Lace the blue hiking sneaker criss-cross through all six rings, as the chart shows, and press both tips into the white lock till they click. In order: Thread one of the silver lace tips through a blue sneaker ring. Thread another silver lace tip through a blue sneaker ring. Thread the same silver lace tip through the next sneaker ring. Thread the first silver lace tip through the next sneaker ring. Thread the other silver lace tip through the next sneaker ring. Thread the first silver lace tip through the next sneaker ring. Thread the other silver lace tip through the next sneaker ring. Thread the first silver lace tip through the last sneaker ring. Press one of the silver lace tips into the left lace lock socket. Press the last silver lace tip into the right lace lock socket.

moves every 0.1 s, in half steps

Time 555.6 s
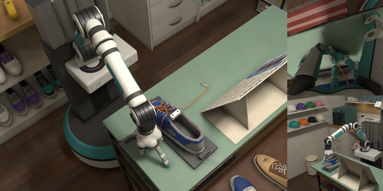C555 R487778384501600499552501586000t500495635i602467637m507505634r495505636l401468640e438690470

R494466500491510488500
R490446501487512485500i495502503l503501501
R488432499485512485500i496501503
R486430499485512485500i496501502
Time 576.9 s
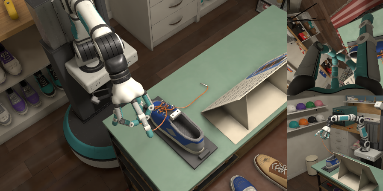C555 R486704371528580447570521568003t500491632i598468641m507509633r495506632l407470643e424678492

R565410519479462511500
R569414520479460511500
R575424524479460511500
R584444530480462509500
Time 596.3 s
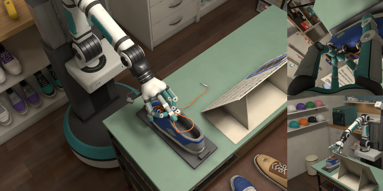C555 R507746401546565440576505564003t500491633i597468641m507509633r494506633l404469641e414676512

R492510500510508503500
R494510500514504503500l499500500
R494508500518500503500
R494506500518496501500
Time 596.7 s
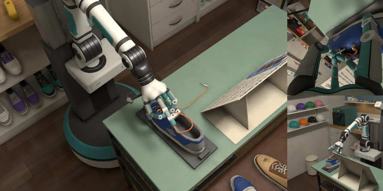C555 R506749401544573447578499563003t500491633i597468641m507509633r494506633l403468641e416676510

R496504500516494499500
R498504500514492499500
R498502500510494497500r502499498
R498502500506498498500i501500499l499500499
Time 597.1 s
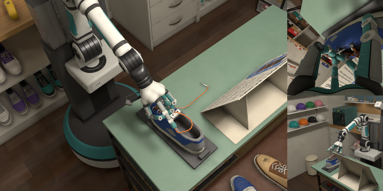C555 R506749402547577456575492566003t500491633i597468641m506509633r494506633l403468641e417676508

Rr503498498
hold
hold
Ri499500501l501500501
Ri497501502l503501502
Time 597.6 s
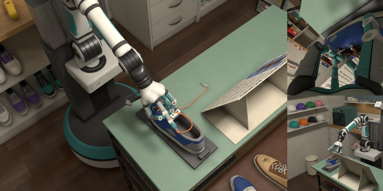C555 R506750402547577457575492566003t500491633i598468640m506509633r494506633l402468640e417676508

Ri496501502
Rl503501502
Ri498501501
hold
Rl501500500
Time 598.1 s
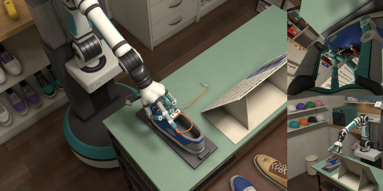C555 R506750402547577457575492566003t500491633i594469643m506509633r494506633l406469643e417676508

R498502498504500500500
R496502498510500499500l501500500
R496502498510500499500i501500499l498499499
Rt500499499i509497495m500499498r501501499l491497494
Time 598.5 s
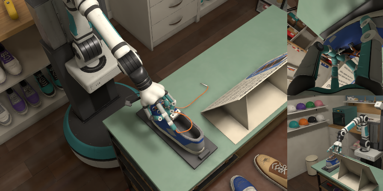C555 R505750402547579461574488566003t500491633i594469642m506509633r494506633l405469642e418676506

R498502498t500496500i509497494m502502499r498504500l487496492
Rt500494500i515495489r498505500l487496491
Ri512496490m502502500r498506501l489497491
Ri509497493r498505501l492498493
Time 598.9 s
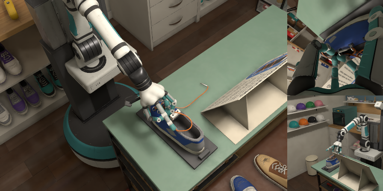C555 R505750401547579461575488566010t500486632i610464632m507511632r493509631l391465632e418676506

R498502498506496498500i505499496m502501500r498505501
R498502498516488493500m503501501r498504502
R498502496518486493500
R500502498510492495500m503500501r498502502
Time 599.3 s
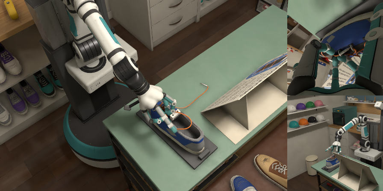C555 R505750401553580472569479569014t500485632i613464629m508513633r492513632l387464629e420676503

Rm503499501
hold
Rr498501502
Rm503499500
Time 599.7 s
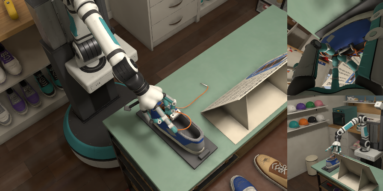C555 R506750401554580473569478569014t500485632i613464629m508512633r492513632l387464629e420676503

Rm503498500r498500502
hold
hold
R494490504
R491480511500500502500r497500502
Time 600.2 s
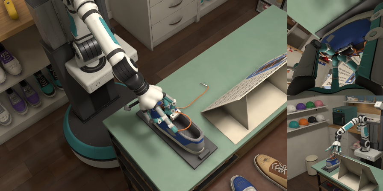C555 R506750402554580473569478569013t500485632i613464629m508512632r492512633l387464629e420676503

R485484521501502512500r499499500
R479494529501506522500m501499500r501499499
R479506529499506522500m498501500
R483518523499506518500
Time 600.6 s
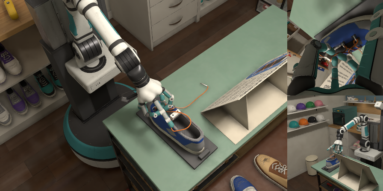C555 R502749407542586471573487567014t500485632i613464629m510511633r491512633l387464629e418676507

R493522510501504512500r501500499
R502520500
R504518494
R502514494
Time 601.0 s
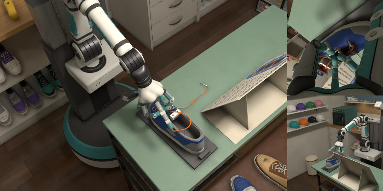C555 R501754408537588471575490566013t500485632i613464629m509512633r492512632l387464629e419676506

hold
R498502500
Rt500502500m499499500r501499500
Rt500505500m497496500r503496500
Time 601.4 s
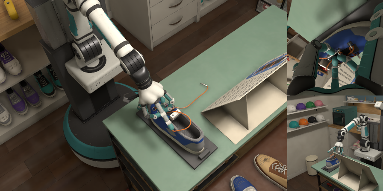C555 R501754408537588471575490566011t500486632i613464629m508511632r492511632l387464629e419676505

hold
Rt500505500r503496500
Rt500505500m498496501r503496500
Rt500501500m497496500r501500499
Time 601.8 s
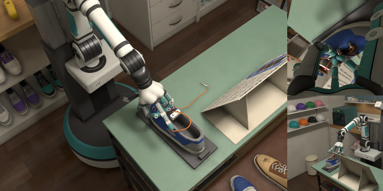C555 R501754408537588471575490566004t500491633i613464629m506508633r493508634l387464629e419676505

Rt500502499m499499500r502498498
Rt500504496i497501503m498497497r504496496l503501503
Rt500505496i494502505m498497497r505495496l506501505
hold
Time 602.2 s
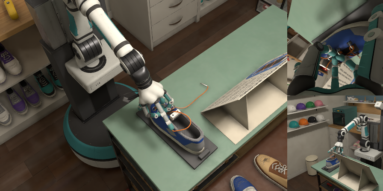C555 R501754408537588471575490566004t500491633i609465633m506508632r493509634l391464632e419676505

Ri494502505r504495496l506502505
Ri494502505l506502505
Ri494502505l506502505
Ri494502504l506502504
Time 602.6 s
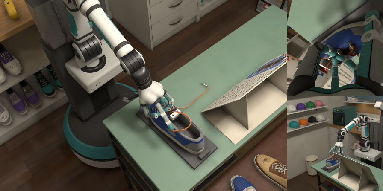C555 R501754408537588471575490566004t500491633i602467638m506507632r493509634l397467638e419676505

R498500498500500502500l506502504
R498498498502502506500i497501502
R498496500503504512500i496501502l505502503
R498496502505504516500
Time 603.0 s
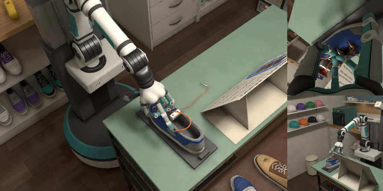C555 R501754408531591472576494564003t500491633i597469641m506507632r493509634l403469641e420676504

R498494504507504518500
R498492502509506518500i497501502l503501501
R498494502509506518500
R500494502511506515500
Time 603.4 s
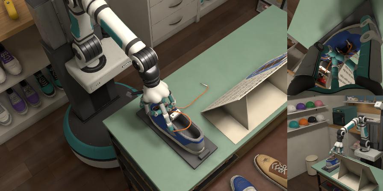C555 R501753408518595476579500561002t500492632i595470643m506506632r493509635l407470643e424677500

R500494502513510513500
R500496504515516511500
R500496506516524507500
R500496506516528501500
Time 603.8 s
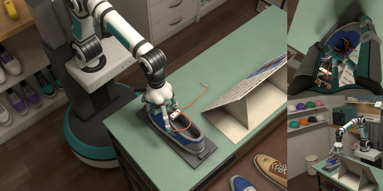C555 R501753410507599487588500548002t500492632i594470643m505506632r493509635l407470643e429679495

R498496506514530495500
R498496508514530493500
R498498508514528491500
R498500508514526491500
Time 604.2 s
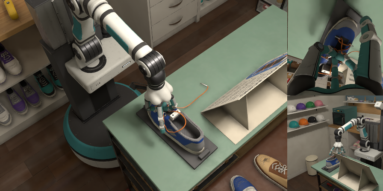C555 R502752411510599494595492530002t500492632i594470643m505506632r493509635l407470643e430679493

R499498512512520493500
R499498512508512494500
R497498510504506496500
R496500508502504496500
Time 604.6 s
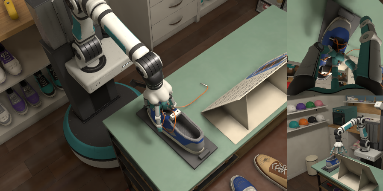C555 R502752414514599499597486518002t500492632i594470643m505506631r493509635l407470643e429679493

hold
hold
hold
hold
R496498502500502498500
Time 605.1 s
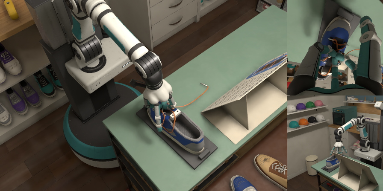C555 R502753414515599499597485517002t500492632i594470643m505506631r493509635l407470643e429679494

R496498506500506496500
R497498512498508494500
R497500516496504492500
R495502516494496492500
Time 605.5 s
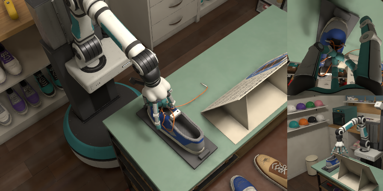C555 R502753417520598496597481514002t500492632i594470643m505505631r493509635l407470643e426678497

R491502514492488494500
R487502515492482496500
R487500513492478496500
R488498507492482498500
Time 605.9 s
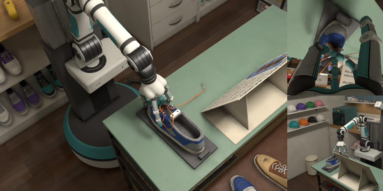C555 R500753419523597493594479527002t500493632i594470643m505505631r492509635l407470643e422676502

R490500505496488498500
R494500502498494498500
hold
hold
